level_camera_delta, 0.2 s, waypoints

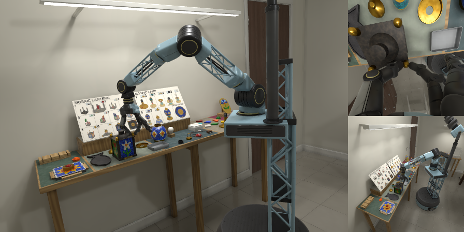R -284 347 1345, 0 100 1, 93 0 37, 13, tips 0 -19 175, 30 103 172, 0 17 178, -30 103 172. Base. Camera 502, -2 20 98, 100 9 0

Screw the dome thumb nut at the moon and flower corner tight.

R501502499499546502488t500503499i500500500m500493498r500500500 B500500500
